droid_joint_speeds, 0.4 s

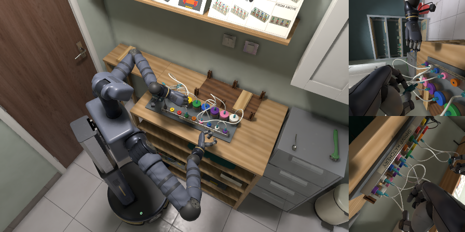R joints 30 82 -67 130 -63 -33 42, 507 -270 1016, 98 -20 -7, 20 98 2, 11, tips 17 29 107, 18 65 108, 6 44 74, -10 41 66, -22 40 59. L joints 95 32 -90 133 36 -63 15, 472 -27 1116, 77 2 -64, -9 99 -7, 2, tips 19 -34 106, 19 -57 108, 7 -45 63, -11 -44 55, -22 -42 50. Torso joints 721. Base. Camera -60 -730 2204, 31 49 -81, 83 -56 -3

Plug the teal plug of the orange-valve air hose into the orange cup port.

[-0.01, -0.02, 0.05, -0.16, 0.04, -0.20, 0.07, 0.89, 0.000, 0.000, 0.000, 0.000, 0.000, 0.000, 0.000, 0.000, 0.000, 0.000, 0.000, 0.000, 0.000, 0.000, 0.000, -0.78, -0.15, -0.67, 0.07, -1.96, -0.35, 0.06, 1.00, 0.000, -0.012, -0.009, 0.002, 0.010, -0.007, 0.000, 0.000, 0.000, 0.000, 0.000, 0.000, 0.000, 0.000, 0.000, 0.001, 0.000, 0.000, 0.000]
